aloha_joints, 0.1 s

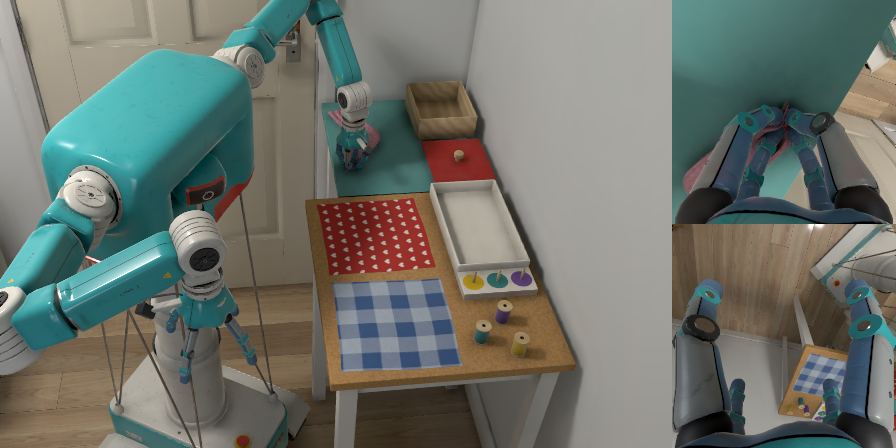R joints 68 89 -38 115 110 -108 -43, 363 -386 330, 0 0 -100, 0 100 0, 126, tips 0 -73 123, 72 0 123, 0 72 123, -72 0 123. L joints 28 107 -74 125 -104 43 -52, 228 504 14, 0 1 -100, 5 -100 -1, 4, tips 0 9 124, 10 0 125, 0 -8 122, -11 0 125. Torso joints 453. Base. Camera 838 -1020 1282, -29 68 -67, 91 41 3
[0.491, 1.872, -1.284, 2.186, -1.818, 0.744, -0.914, 0.03, 0.000, 0.009, 0.124, 0.010, 0.000, 0.125, 0.000, -0.008, 0.122, -0.011, 0.000, 0.125, 1.181, 1.559, -0.656, 1.999, 1.918, -1.888, -0.754, 1.00, 0.000, -0.073, 0.123, 0.072, 0.000, 0.123, 0.000, 0.072, 0.123, -0.072, 0.000, 0.123, 0.453, 0.000, 0.000, 0.000]

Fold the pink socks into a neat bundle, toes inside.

[0.486, 1.860, -1.290, 2.175, -1.823, 0.740, -0.913, 0.00, 0.000, -0.020, 0.101, -0.029, 0.000, 0.089, 0.000, 0.025, 0.093, 0.028, 0.000, 0.089, 1.186, 1.555, -0.657, 1.998, 1.917, -1.891, -0.750, 1.00, 0.000, -0.073, 0.123, 0.072, 0.000, 0.123, 0.000, 0.072, 0.123, -0.072, 0.000, 0.123, 0.452, 0.000, 0.000, 0.000]
